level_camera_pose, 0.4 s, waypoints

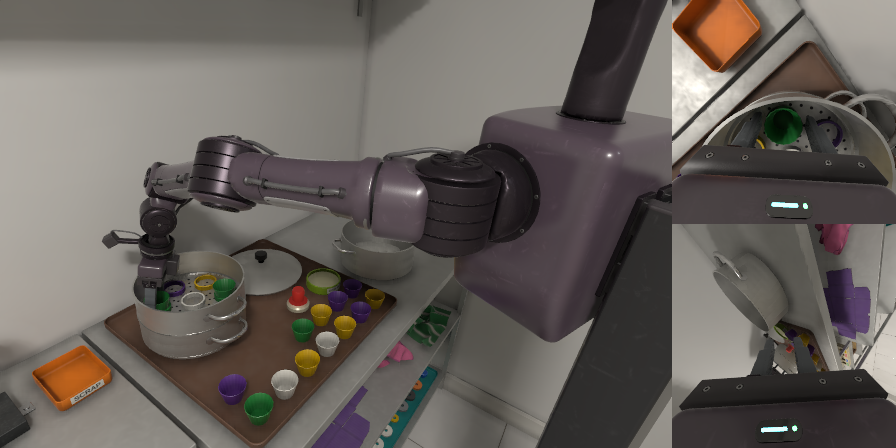R 407 524 931, -83 53 20, 29 70 -66, 28. L -374 571 710, -17 99 -3, -16 0 99, 62. Base. Camera 676, 3 45 89, 100 -6 0
R602631483417553520529570434028 L406643427483599497484500599062 B500500500

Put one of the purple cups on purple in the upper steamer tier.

L407639427483599497485500599063
